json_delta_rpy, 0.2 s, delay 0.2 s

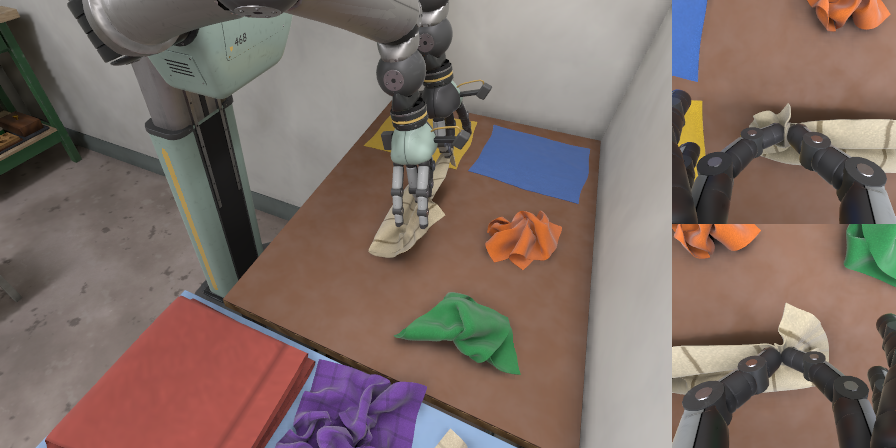R 526 -69 940, 31 -1 -95, 0 -100 1, 0, tips 0 -11 145, 23 77 145, 0 5 147, -23 78 145. L 523 105 940, 31 1 -95, 1 -100 0, 0, tips 0 11 145, 23 -78 145, 0 -6 147, -23 -78 145. Base. Camera 648 -654 1429, -34 63 -70, 89 46 -2

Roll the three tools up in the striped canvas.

{"right": {"position": {"x": -4.1, "y": 0.0, "z": 0.3}, "rotation": {"roll": -0.1, "pitch": -0.2, "yaw": 0.0}}, "left": {"position": {"x": -4.1, "y": -0.1, "z": 0.9}, "rotation": {"roll": -0.1, "pitch": -0.4, "yaw": 0.0}}}
